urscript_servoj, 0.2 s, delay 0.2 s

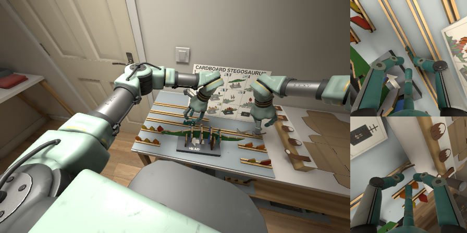R joints 105 22 -125 82 -119 98 -12, 585 -252 119, 7 -42 -91, -79 -58 21, 23, tips 0 -20 146, 17 10 146, -17 10 146. L joints 88 14 -96 81 -135 120 35, 532 96 98, -5 25 -97, 99 15 -1, 24, tips 0 20 147, 17 -10 146, -17 -10 147. Torso joints 354. Base. Camera 102 27 586, 62 23 -75, 35 -94 0
servoj([1.8298, 0.3905, -2.1832, 1.4358, -2.0837, 1.7041, -0.2051]) # right
rq_move(213) # right
set_thumb([0.000, -0.020, 0.146]) # right
set_index([0.017, 0.010, 0.146]) # right
set_middle([-0.017, 0.010, 0.146]) # right
servoj([1.5422, 0.2512, -1.6832, 1.4204, -2.3614, 2.1019, 0.6083]) # left
rq_move(213) # left
set_thumb([0.000, 0.020, 0.147]) # left
set_index([0.017, -0.010, 0.146]) # left
set_middle([-0.017, -0.010, 0.147]) # left
set_torso([0.354])
set_base([0.000, 0.000, 0.0000])

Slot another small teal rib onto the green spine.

servoj([1.8253, 0.3926, -2.1853, 1.4140, -2.0809, 1.6985, -0.2218]) # right
set_thumb([0.000, -0.020, 0.147]) # right
servoj([1.4749, 0.1184, -1.7465, 1.2627, -2.4169, 2.1019, 0.5974]) # left
set_torso([0.353])
set_base([0.000, 0.000, -0.0002])
